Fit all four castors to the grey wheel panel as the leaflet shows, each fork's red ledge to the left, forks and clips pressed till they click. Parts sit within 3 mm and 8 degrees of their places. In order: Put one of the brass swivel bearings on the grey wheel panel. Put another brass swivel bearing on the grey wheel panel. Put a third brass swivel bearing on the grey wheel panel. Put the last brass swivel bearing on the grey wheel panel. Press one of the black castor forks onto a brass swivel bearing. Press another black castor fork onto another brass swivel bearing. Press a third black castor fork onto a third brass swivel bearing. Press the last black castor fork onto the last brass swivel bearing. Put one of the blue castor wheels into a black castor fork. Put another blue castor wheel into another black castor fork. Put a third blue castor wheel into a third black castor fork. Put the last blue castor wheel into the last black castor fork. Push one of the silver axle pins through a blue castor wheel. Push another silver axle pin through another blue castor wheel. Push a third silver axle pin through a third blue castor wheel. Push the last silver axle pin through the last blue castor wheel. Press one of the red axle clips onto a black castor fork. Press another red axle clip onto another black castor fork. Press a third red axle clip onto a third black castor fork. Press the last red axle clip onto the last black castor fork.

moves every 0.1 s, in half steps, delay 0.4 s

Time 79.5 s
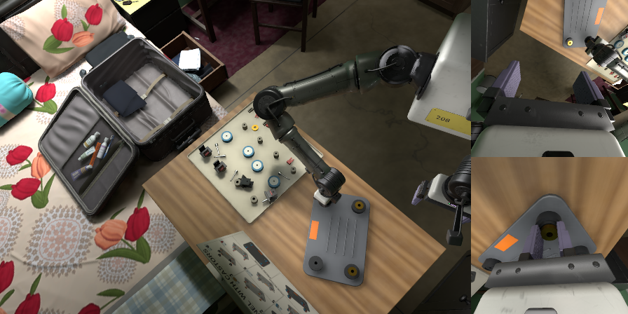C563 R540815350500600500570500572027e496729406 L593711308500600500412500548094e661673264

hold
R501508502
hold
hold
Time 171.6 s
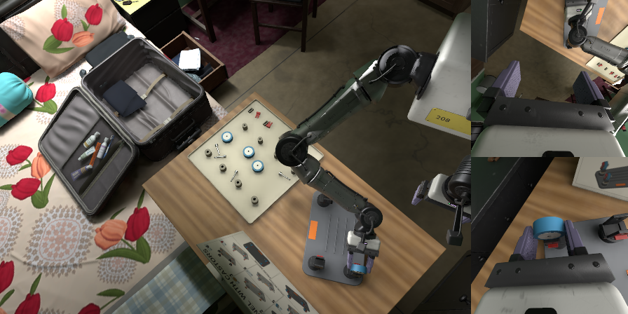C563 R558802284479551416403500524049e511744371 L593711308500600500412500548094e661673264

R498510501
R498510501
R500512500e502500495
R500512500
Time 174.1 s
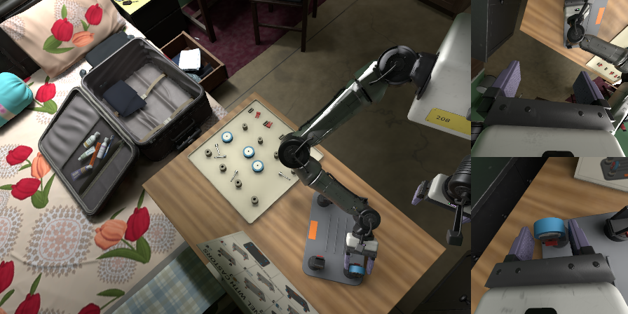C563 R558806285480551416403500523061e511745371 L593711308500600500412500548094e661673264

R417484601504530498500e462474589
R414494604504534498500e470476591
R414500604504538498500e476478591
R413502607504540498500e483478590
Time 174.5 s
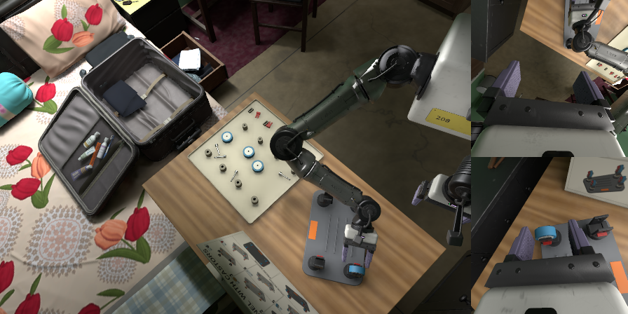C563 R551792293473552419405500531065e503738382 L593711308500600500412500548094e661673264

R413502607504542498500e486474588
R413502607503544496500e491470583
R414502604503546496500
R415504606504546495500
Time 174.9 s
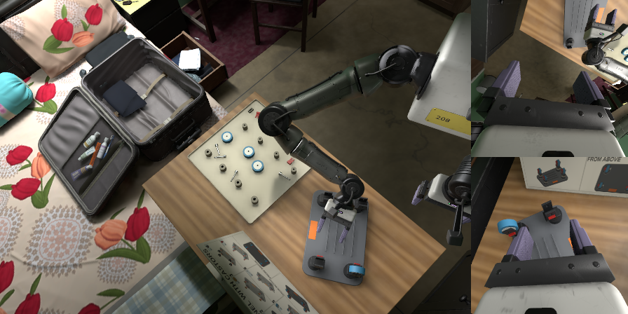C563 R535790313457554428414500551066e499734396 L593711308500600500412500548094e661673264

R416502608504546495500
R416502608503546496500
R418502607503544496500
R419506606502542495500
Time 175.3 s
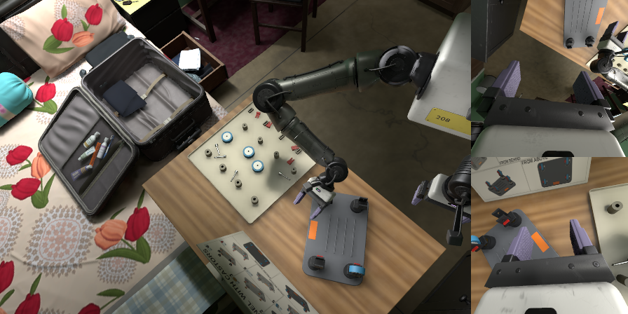C563 R516791336438557446435501576066e496727415 L593711308500600500412500548094e661673264

R419514606502540495500
R422524603503538496500
R425540599501536497500
R436556586501530497500
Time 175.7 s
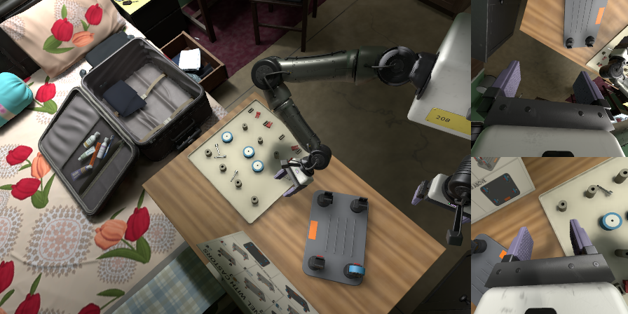C563 R498791359426560471464500593066e497719431 L593711308500600500412500548094e661673264

R456568563501524497500
R473568536501516497500
R489554514499510498500
R496532506
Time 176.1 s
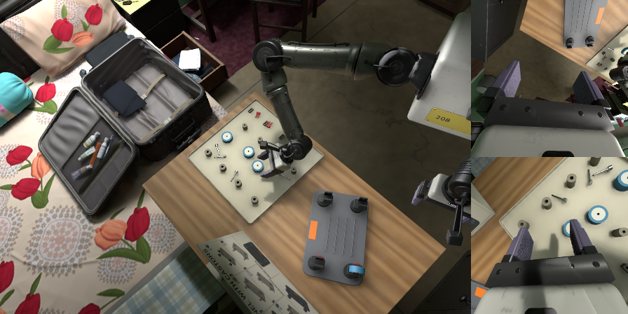C563 R478798384422563496495501600066e499712442 L593711308500600500412500548094e661673264

R499512503500502500500
R502502499
hold
hold
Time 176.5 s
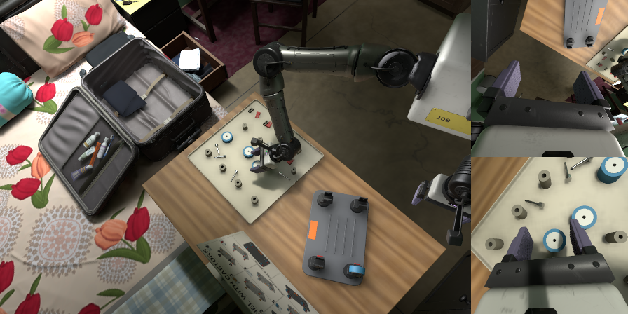C563 R473810391423564504505501600066e499716439 L593711308500600500412500548094e661673264

hold
R500504500e496498493
R500510500
R500516500
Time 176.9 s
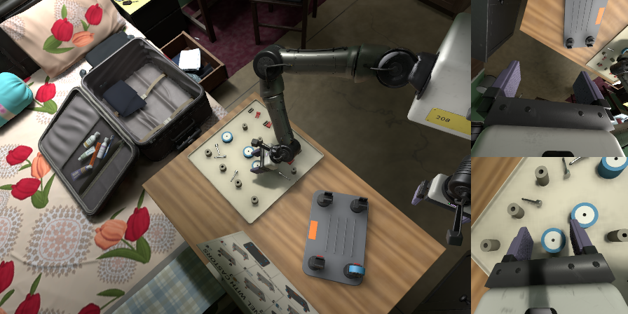C563 R473812391423564504506501600066e499718438 L593711308500600500412500548094e661673264

R501524502502500499500
R502528499
R502526499
R501520502
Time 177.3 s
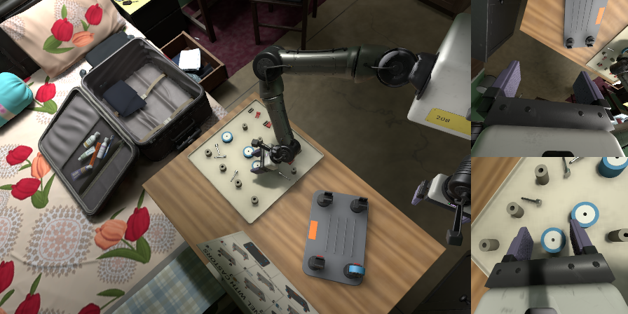C563 R473813391423564504506501600066e498718437 L593711308500600500412500548094e661673264

R501512502
hold
hold
R500500500500500500460
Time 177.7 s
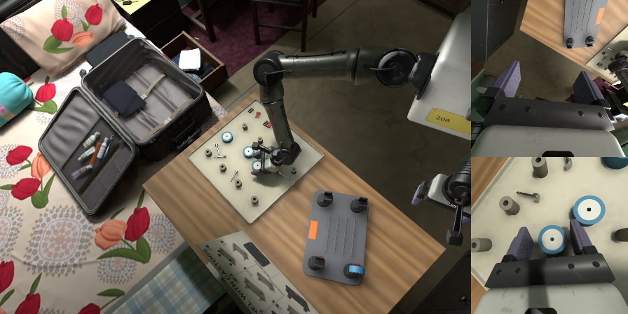C563 R473819391423564505506500600066e498722434 L593711308500600500412500548094e661673264

R500500500500500500460
R500500500500500500460
hold
R500500500500500500460
R500500500500500500460
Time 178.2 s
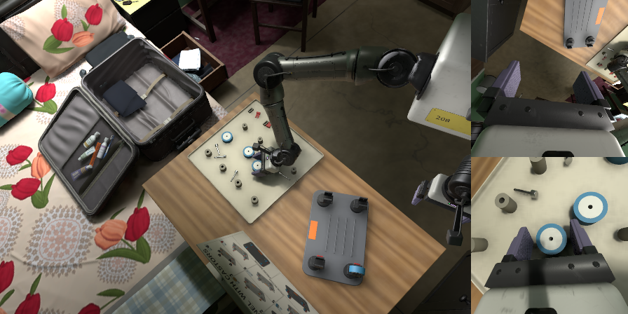C563 R473820391423564505506500600066e498722433 L593711308500600500412500548094e661673264

R500500500500500500490
R500500500500500500490
R500500500500500500490
hold
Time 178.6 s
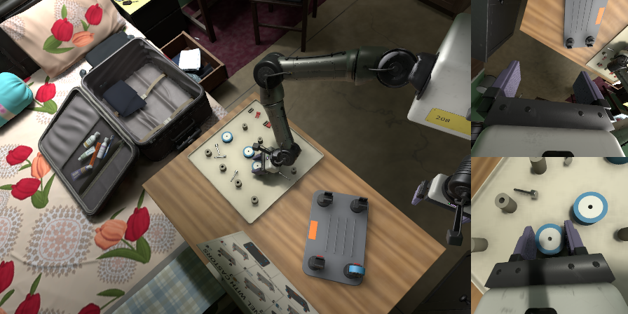C563 R473820391423564505506500600049e498722433 L593711308500600500412500548094e661673264

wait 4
R500488500
R502472499499500498500
R506448495500494491500
R516428487501486484500
R541420475500476473500
R568426461502468463500
R590442447503462458500
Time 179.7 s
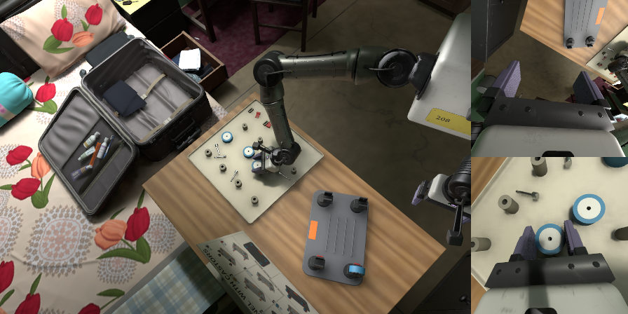C563 R474816391424565504506500600049e498718437 L593711308500600500412500548094e661673264

R602462439507458456500
R606480439512456453500
R605490442517456453500
R604496445521456453500
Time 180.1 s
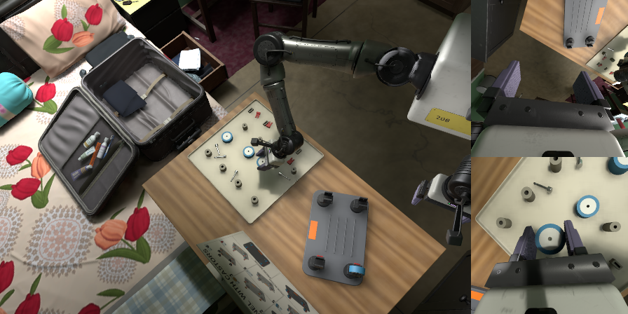C563 R485799384441580492486499599049e501706447 L593711309500600500412500548094e661673264

R603500447525456456500
R601502451528456459500e475536421
R599502452531456460500
R598500450533458463500
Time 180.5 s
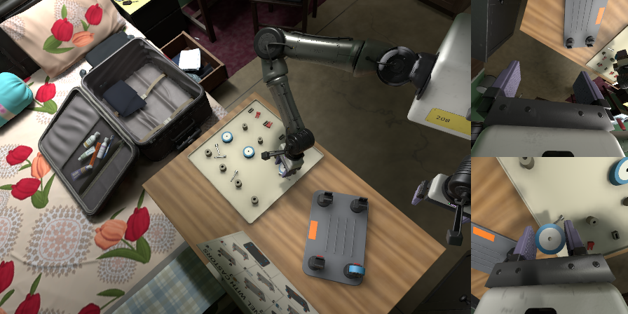C563 R505795374470595487459499591049e500706445 L593711308500600500412500548094e661673264

R602500453536458466500
R603500452539456471500
R604500449541456475500
R605500446541460479500
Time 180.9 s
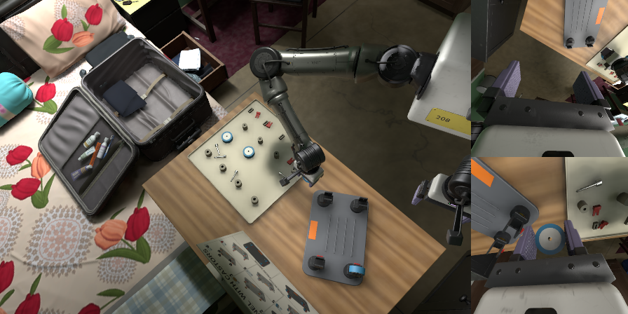C563 R526795363503600503431500573049e496714430 L593711308500600500412500548094e661673264

R602500448538464483500e545548345
R591504454529472487500e553540365
R574510460521480494500
R548516476513488495500
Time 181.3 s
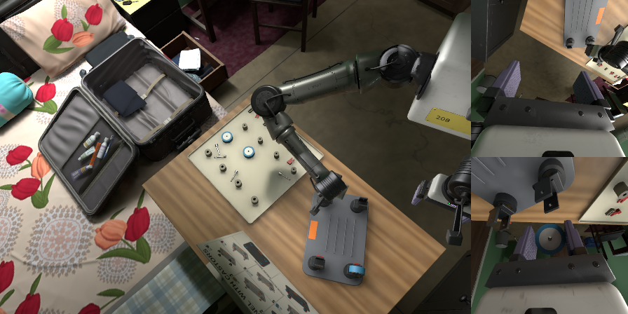C563 R552795351519590539410500543049e498729391 L593711308500600500412500548094e661673264

R525516487507494496500
R507512496
hold
hold
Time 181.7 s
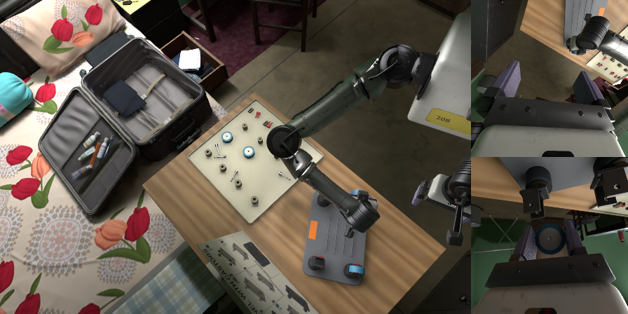C563 R569796343516579559403500526049e506735371 L593711308500600500412500548094e661673264

hold
hold
hold
hold
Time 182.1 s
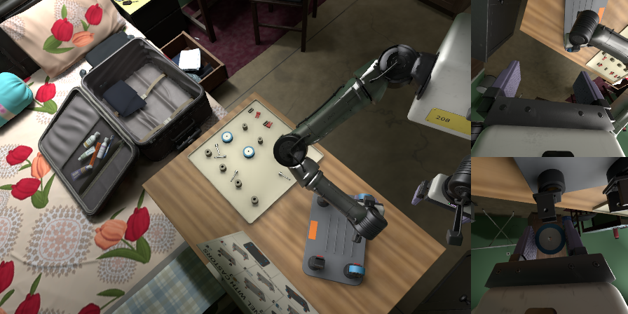C563 R572798341515577562403501523049e509738367 L593711308500600500412500548094e661673264

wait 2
R500502500
R500506500499498503500
R500510500
R502512499
R500512500
R500512500
R500512500
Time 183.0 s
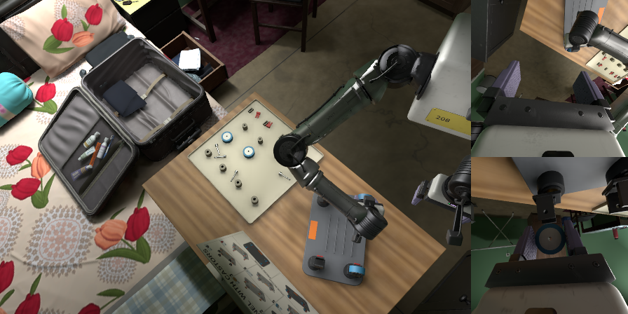C563 R572799341514577562403500523049e510738367 L593711308500600500412500548094e661673264

R500512500
R500512500
R500510500
R500510500
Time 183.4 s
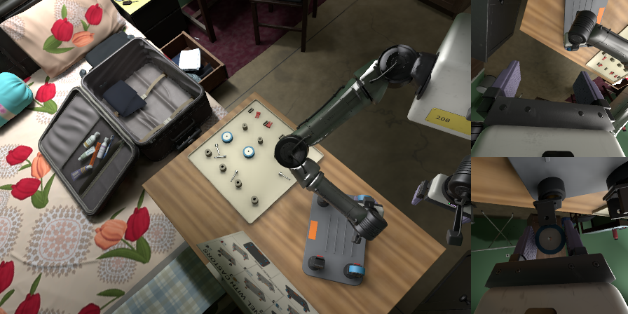C563 R572802341514577562403499522049e510740367 L593711308500600500412500548094e661673264

R500512500
R500512500
R500510500
R500510500
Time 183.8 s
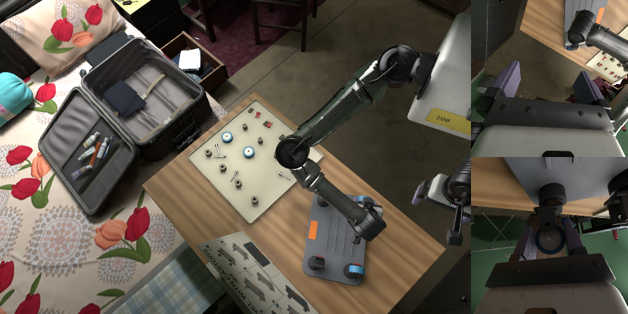C563 R572805341514577562403500522049e511741367 L593711308500600500412500548094e661673264

R500512500
R500512500
R500510500
R500510500
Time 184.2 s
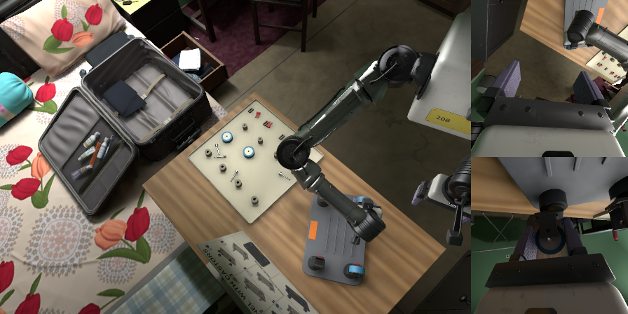C563 R572807341514577562403499522049e512742367 L593711308500600500412500548094e661673264

R500508500
hold
hold
R500500500500500500512
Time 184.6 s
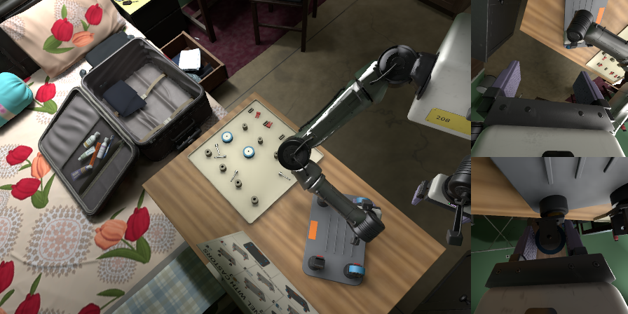C563 R572809341514577562403499522049e512743367 L593711308500600500412500548094e661673264

hold
hold
hold
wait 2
R500496500
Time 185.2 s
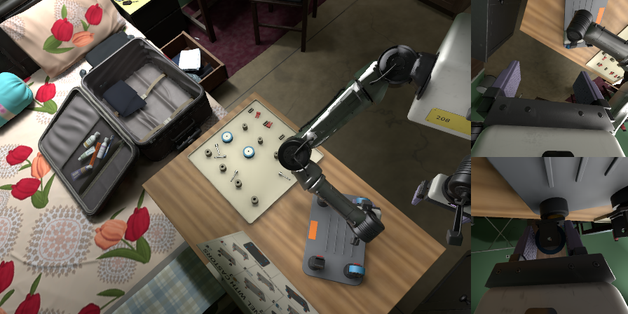C563 R572810341514577562403499522055e513744367 L593711308500600500412500548094e661673264

R500486500
R497468499
R495442503500502500500
R480430514498506501505e465456524
R445444537498516501500
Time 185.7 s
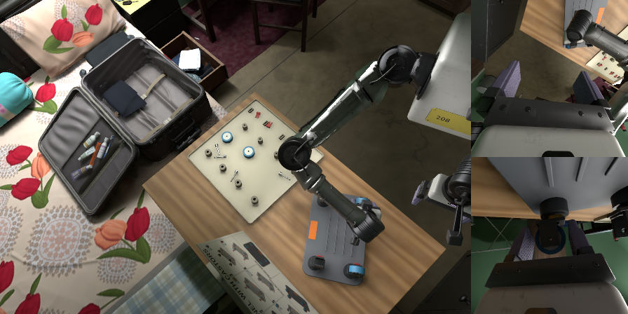C563 R572809341514577562403499522061e512743367 L593711308500600500412500548094e661673264

R415466559497524499500
R403482570497528499500
R403490570498532501500
R401496566498536501500
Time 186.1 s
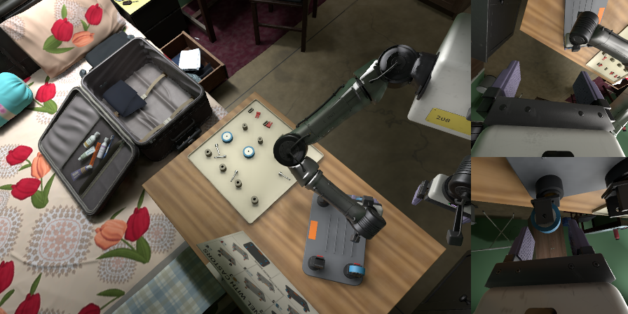C563 R569797343516578561403499526061e505735374 L593711308500600500412500548094e661673264

R401498566497540504500
R399500567497542504500
R401502566496542505500
R401500566496544505500
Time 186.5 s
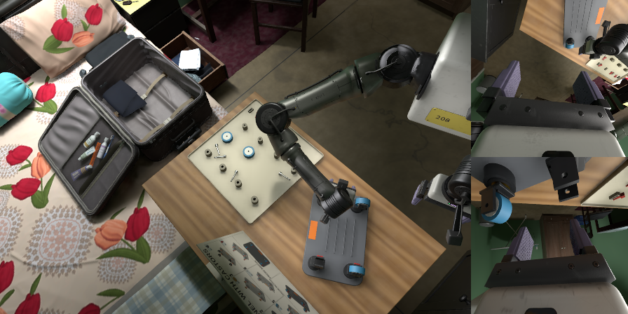C563 R550794356527579555410500544066e497728395 L593711308500600500412500548094e661673264

R401500566497544504500
R400500564497544504500
R400502564498544505500
R398502565498544505500
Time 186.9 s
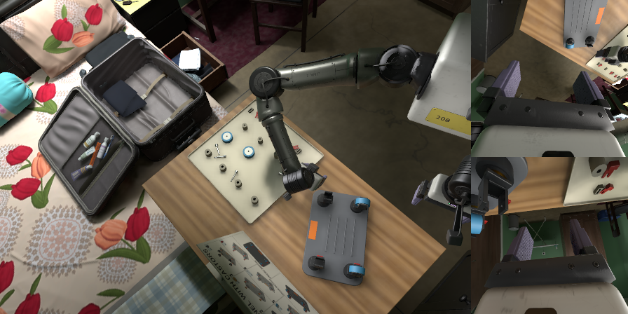C563 R528793370540581542428500569066e495718421 L593711308500600500412500548094e661673264

R398504565498542505500
R398510563498540505500
R402520563498538505500
R404536562500534504500
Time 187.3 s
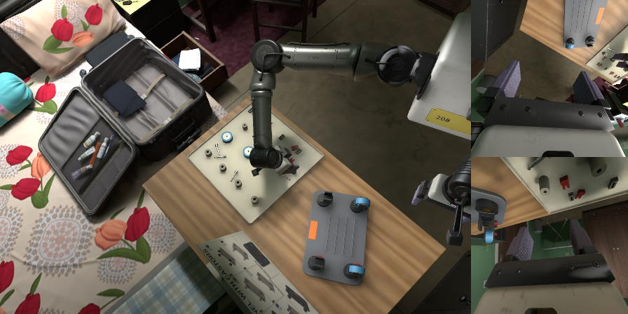C563 R507793384550583525455500589066e498709439 L593711308500600500412500548094e661673264

R414550555500530504500
R437564539500524504500
R459568525500518504500e489536461
R481556512501510502500
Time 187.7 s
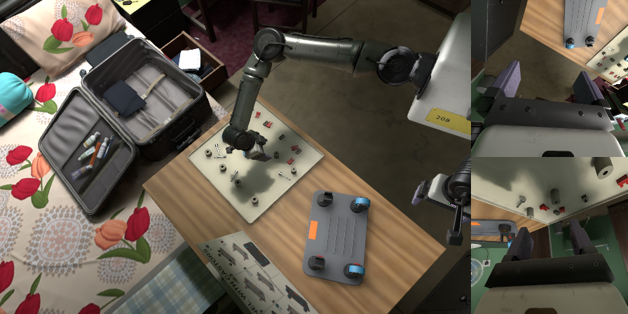C563 R484796398552585508485500599066e500706445 L593711308500600500412500548094e661673264

R494534501501504502500
R500516500501502502500
hold
hold
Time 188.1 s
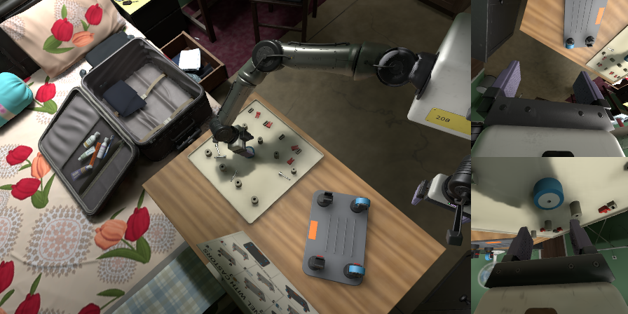C563 R470808407550586498504500600066e498713439 L593711308500600500412500548094e661673264

hold
hold
hold
R500506500
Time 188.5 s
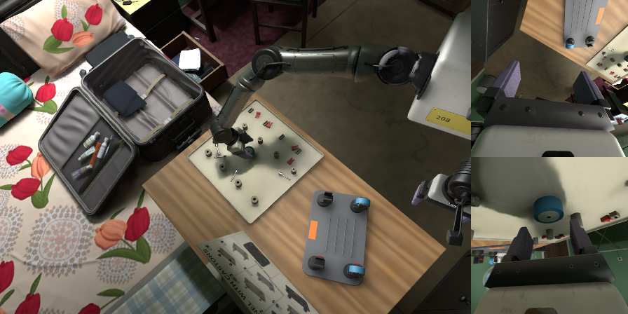C563 R469812408550587497507500600066e498715436 L593711308500600500412500548094e661673264

R500510500
R501518502
R499524503
R501528502
R500528500
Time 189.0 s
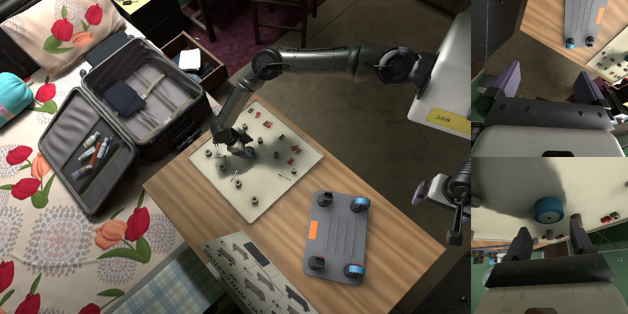C563 R469813408550587497506500600066e498716436 L593711308500600500412500548094e661673264

R500520500
R500512500
R498506501500500500500
hold
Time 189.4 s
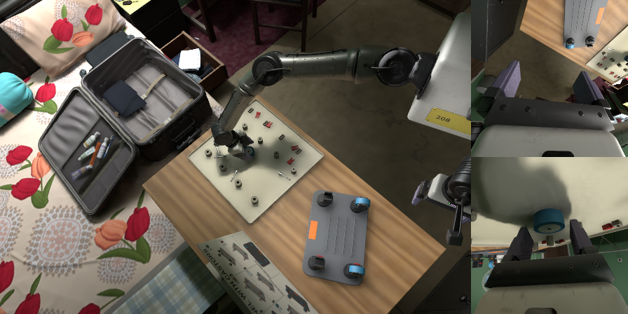C563 R469819408550587497506500600066e498720432 L593711308500600500412500548094e661673264

hold
R502500499500500500460
R500500500500500500460
R500500500500500500460
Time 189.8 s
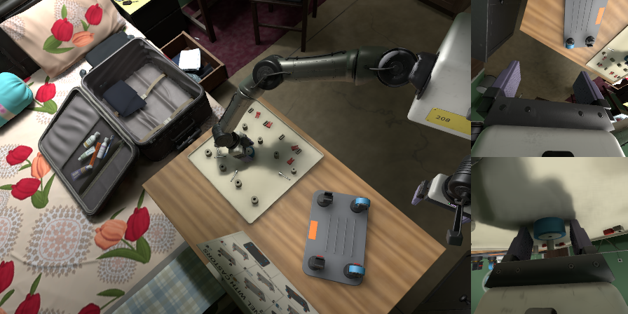C563 R469821408550587497506500600066e498722431 L593711308500600500412500548094e661673264

R500500500500500500460
R500500500500500500460
R500500500500500500490
R500500500500500500490
R500500500500500500490
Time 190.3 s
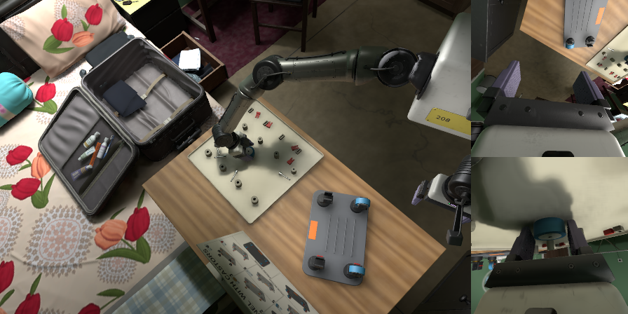C563 R469821408550587497506500600050e498722431 L593711308500600500412500548094e661673264

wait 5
R500486500
R502470499
R502446495501494506500
R505426484500488513500
R517418462500480522500
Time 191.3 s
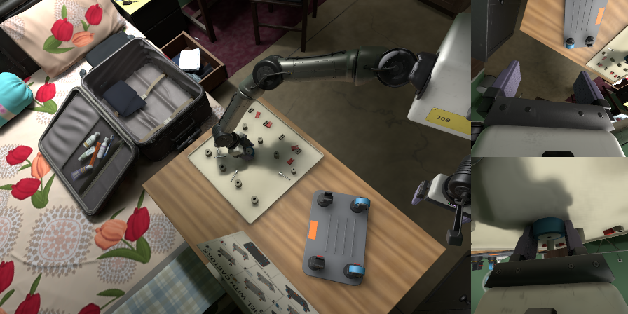C563 R469821408550587497506500600049e498722431 L593711308500600500412500548094e661673264

R531422437498474528500
R543440413497470533500
R548460401494466537500
R550476396490464539500
